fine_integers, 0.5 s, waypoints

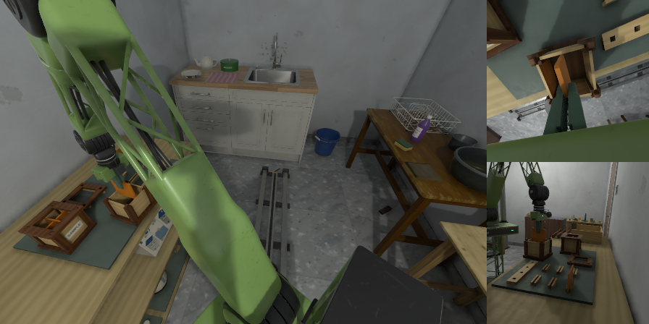R 736 39 158, 0 0 -100, 39 -92 0, 5. Base. Camera -4 131 767, 51 -57 -64, -74 -67 0
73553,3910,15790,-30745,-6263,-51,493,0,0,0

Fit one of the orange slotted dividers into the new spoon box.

73593,3908,8958,-30745,-6266,-66,0,-4,5,0
